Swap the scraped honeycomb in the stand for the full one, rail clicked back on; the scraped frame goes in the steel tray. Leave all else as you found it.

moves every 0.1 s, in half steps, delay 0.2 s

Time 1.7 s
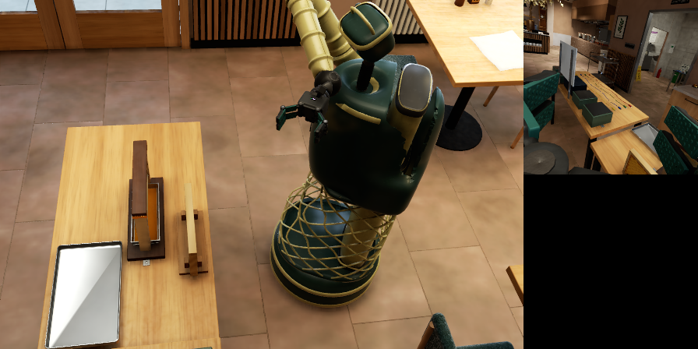C549 R547767520455507411412510546112e544731684

hold
R500496500
R500486500e500486500
R500470500e499468498
R502458499e500456500
R502450499e504454502
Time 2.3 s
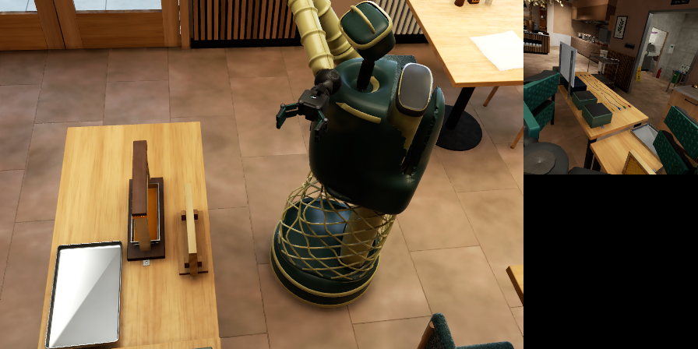C549 R547762520455507411412510546112e544727684

R500448500e505454503
R500454500e501456502
R500458500e500458500
R500460500e500460500
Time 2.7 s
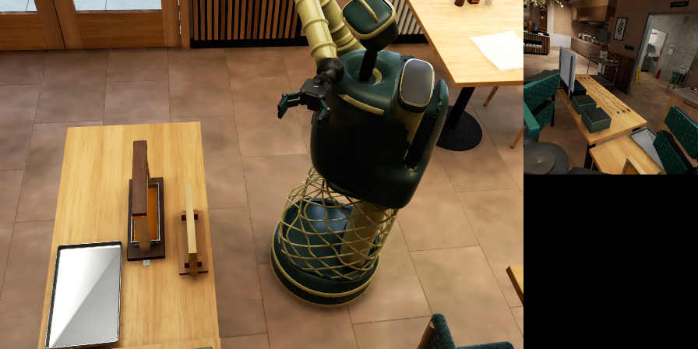C549 R547751520455507411412510546112e545717685

R500460500e500460500
R500460500e499460498
R500460500e499460498
R502462499e499460498
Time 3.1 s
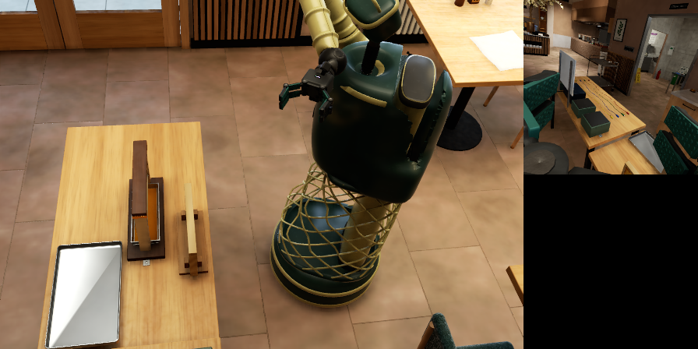C549 R547743520455507411412510546112e545708685

R502470499e495464497
R500484500e493476495
hold
hold
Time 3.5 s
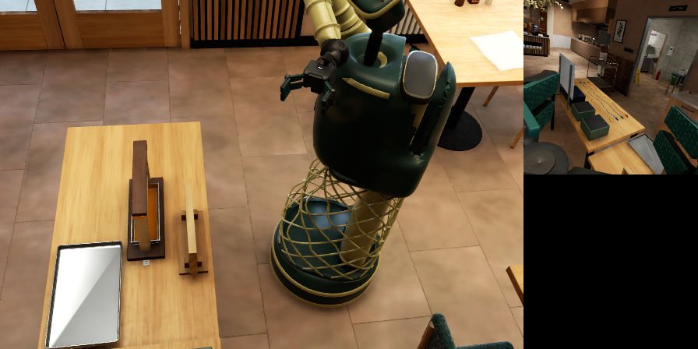C549 R547737520455507411412510546112e544701684

hold
hold
hold
B501500503
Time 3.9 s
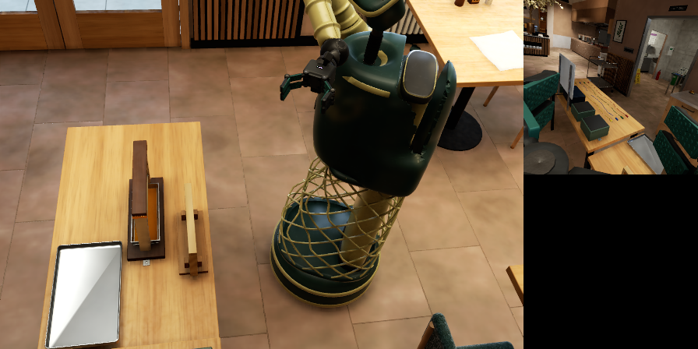C549 R547737520455507411412510546112e544701684

B504500510
B507500520
B511500530
R500500497 B514501539
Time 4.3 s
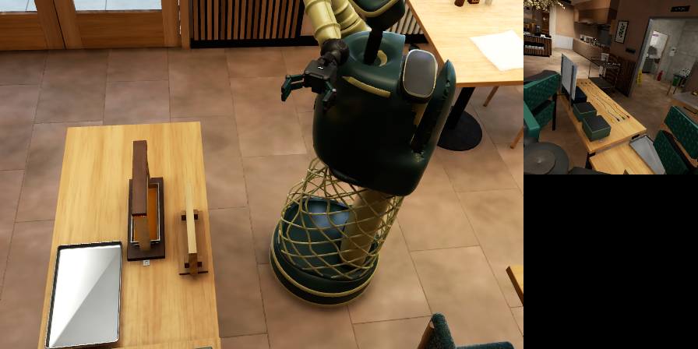C549 R549737518458507410410510543112e540701682

R500500497 B517501548
B521501555
B523501562
B525502568
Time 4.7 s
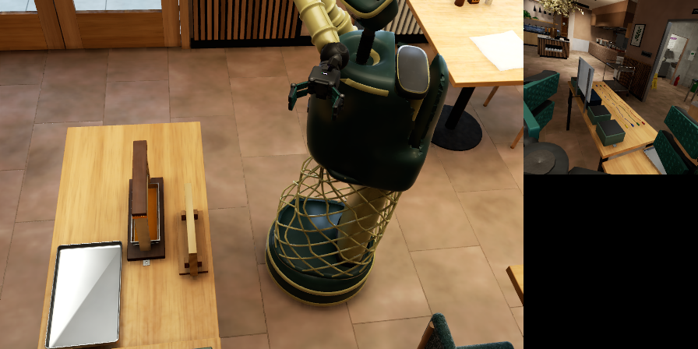C549 R556737510471507405405510530112e524701670

B527502573
B528502574
R502500499 B529502577
B530502579
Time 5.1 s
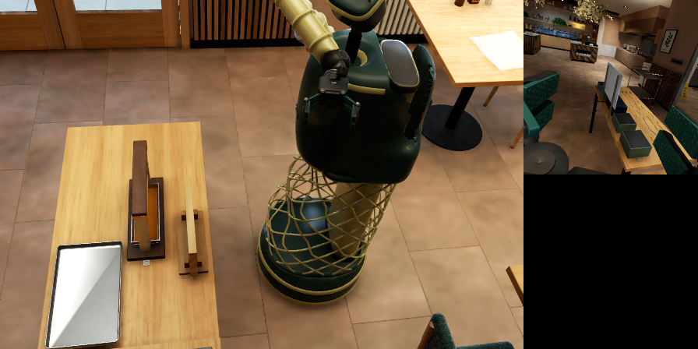C549 R571737497495507400401510505112e503701649

B529502579
B528502577
B528502574
B526502570
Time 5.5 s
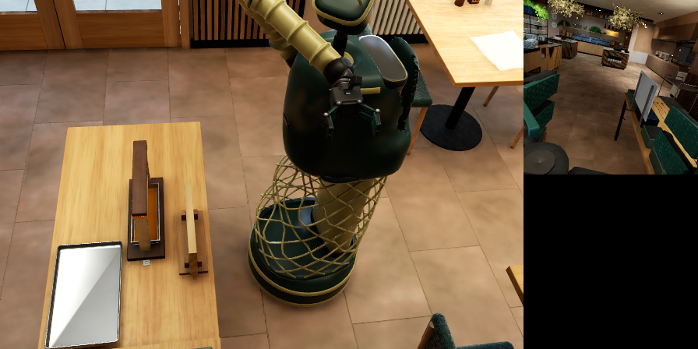C549 R585737490516507402402510484112e485701620

B524502565
B522501558
B519501550
B516501543
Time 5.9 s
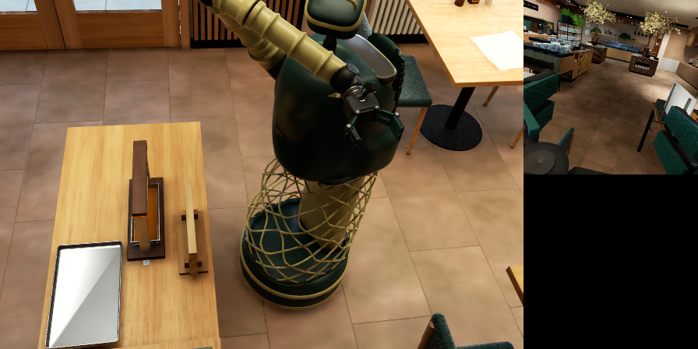C549 R600737486536508407407510465112e476701593

R500500500 B512501534
B509501524
B505501514
R498498501
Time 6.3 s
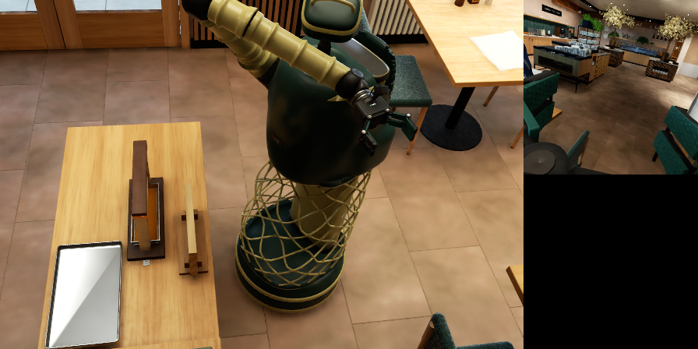C549 R608737485546507411411510455112e473701579

hold
R500500503
hold
hold
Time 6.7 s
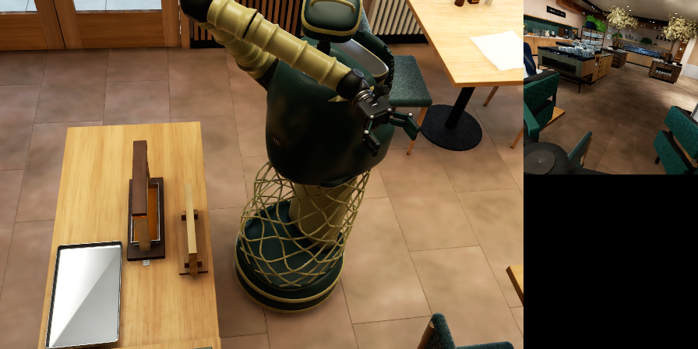C549 R609737486546507412412510454112e473701578

hold
R483500507503500500468
R459500514505500503500
R432500523508500503500
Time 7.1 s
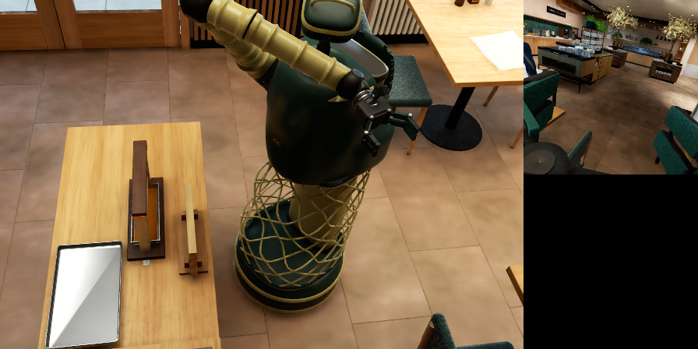C549 R606737486546509412412510454100e472701579

R412500530511502504500
R401500533514502504500
R401500533515502505500e451486626
R401500533515502505500
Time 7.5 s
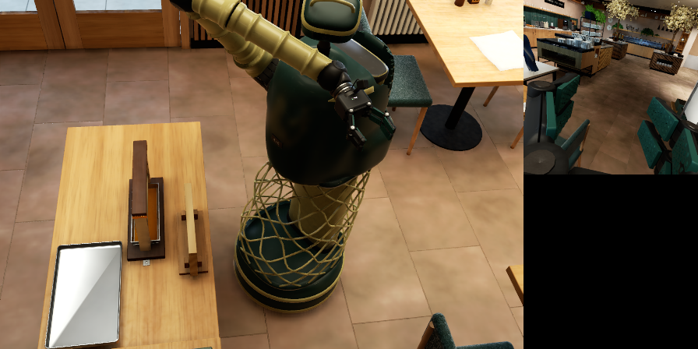C549 R589737492545516412411511456080e459701596

R401500533514502507500
R399502533515502508500
R400502532517502507500
R413498531515502505500e528478635
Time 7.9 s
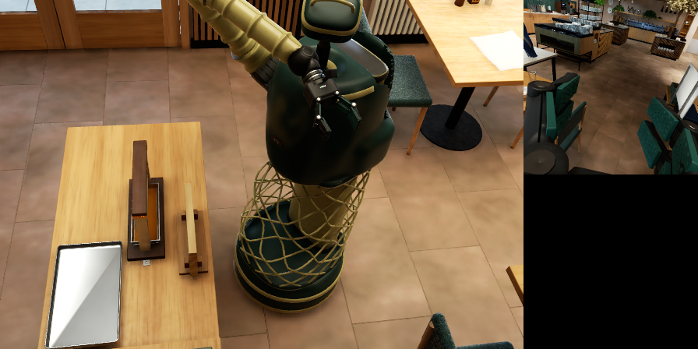C549 R567738499544527414410512458080e452699626

R425498526512504505500e493510586
R422502521511504506500e441550542
R408506522512504505500e408580522
R399504530515502505500e401592523
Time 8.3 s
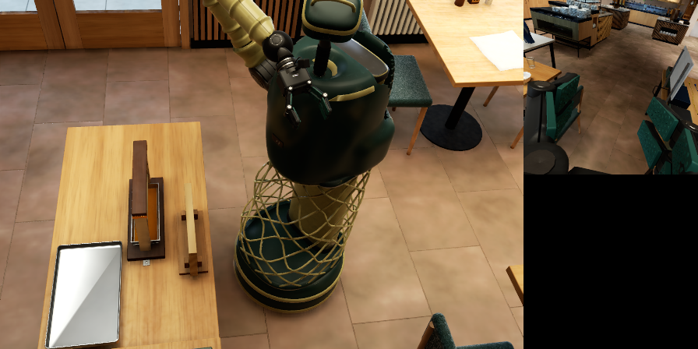C549 R549737506541536416409512461080e448702646

R398504536517502507500e413592528
R403504535517502507500
R402504531515502505500
R398502529514504507500
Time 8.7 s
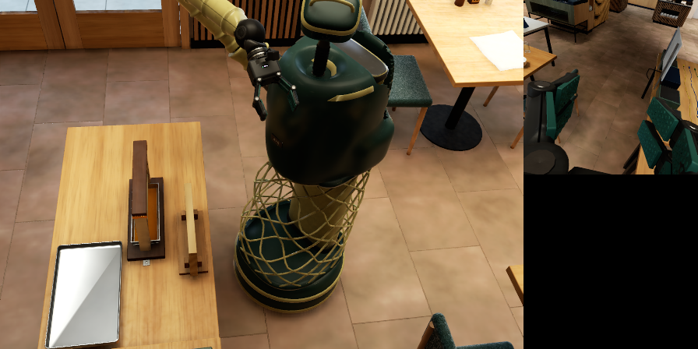C549 R526738514538546420408513463080e430722654

R397502532515504508500
R401502533517504507500
R400504532517502507500
R399506530515504508500
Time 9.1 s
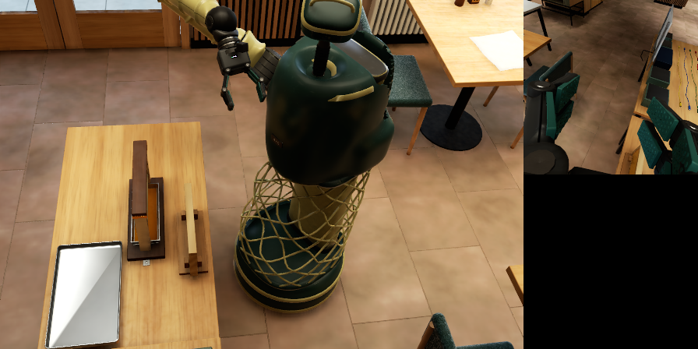C549 R504738521534555424407512467080e422735664

R399514530515504508500
R400522532517504507500
R402530531517506507500
R405540528518506508500
